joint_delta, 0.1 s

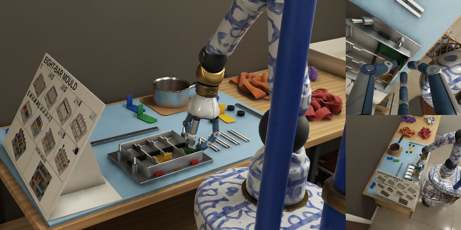R joints -35 2 -36 142 17 37 165, 329 35 73, 1 15 -99, -100 0 -1, 25, tips 0 -24 146, 16 10 146, -16 10 146. Torso joints 446. Base. Camera -595 789 701, 74 -53 -41, -57 -82 4

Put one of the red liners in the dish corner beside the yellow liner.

R510463490480446549507517t500494500i509505501m491505501 B500500500
